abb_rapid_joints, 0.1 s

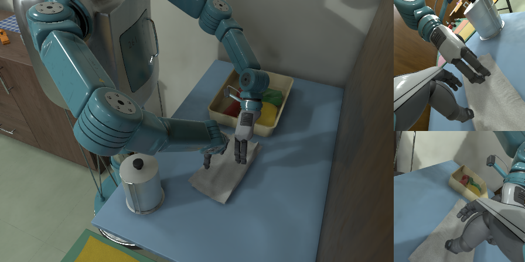R joints 86 46 -122 98 112 -24 -43, 406 -162 863, -10 1 -100, 27 96 -2, 60, tips 15 9 124, 21 85 125, 4 85 125. L joints 71 -3 -94 50 98 -40 -51, 492 -121 872, 11 -3 -99, 2 100 -2, 60, tips 15 -9 125, 22 -85 126, 4 -84 126. Torso joints 376. Base. Camera 519 -775 1582, -19 69 -70, 97 26 0
T_ROB_R: MoveAbsJ [86.0,46.0,-121.8,98.0,111.9,-24.0,-43.0], vmax, fine, tool0;
T_ROB_R: g_MoveTo 60.4;
T_ROB_R: Set_thumb [14.7,9.3,124.2];
T_ROB_R: Set_index [21.3,84.7,125.4];
T_ROB_R: Set_middle [3.7,84.7,125.0];
T_ROB_L: MoveAbsJ [70.6,-3.3,-94.0,50.2,98.2,-40.3,-51.0], vmax, fine, tool0;
T_ROB_L: g_MoveTo 60.3;
T_ROB_L: Set_thumb [14.8,-9.2,124.7];
T_ROB_L: Set_index [21.6,-84.6,125.8];
T_ROB_L: Set_middle [3.9,-84.4,125.7];
Set_torso [376.4];
Set_base [0.0,0.0,0.0];

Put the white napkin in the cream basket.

T_ROB_R: MoveAbsJ [86.3,41.5,-125.6,98.6,103.8,-16.2,-33.2], vmax, fine, tool0;
T_ROB_R: g_MoveTo 65.8;
T_ROB_R: Set_thumb [14.8,5.8,124.2];
T_ROB_R: Set_index [21.3,86.2,125.4];
T_ROB_R: Set_middle [3.7,87.1,125.0];
T_ROB_L: MoveAbsJ [67.8,-7.5,-92.4,42.8,100.0,-41.5,-61.0], vmax, fine, tool0;
T_ROB_L: g_MoveTo 66.0;
T_ROB_L: Set_thumb [14.9,-5.9,124.7];
T_ROB_L: Set_index [21.6,-86.1,125.8];
T_ROB_L: Set_middle [3.9,-87.8,125.7];
